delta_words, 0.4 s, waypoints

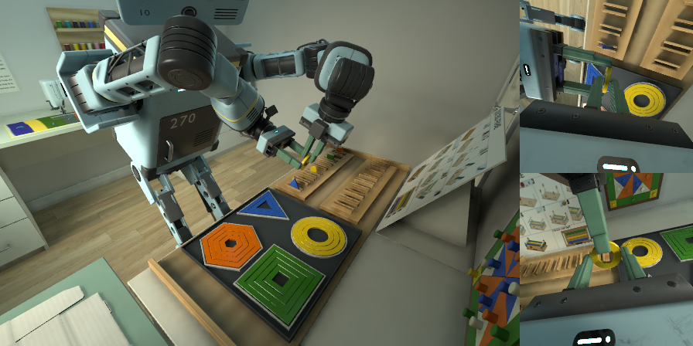R 115 305 575, 72 34 -61, -64 -1 -77, 49. L 129 285 563, -26 94 22, 72 34 -61, 14. Base. Camera 1253, 0 51 86, 100 1 0

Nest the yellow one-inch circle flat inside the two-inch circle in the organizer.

R left 3 down 3 near 1 tipleft 1 close 6 L right 2 up 5 near 1 cw 1 open 6
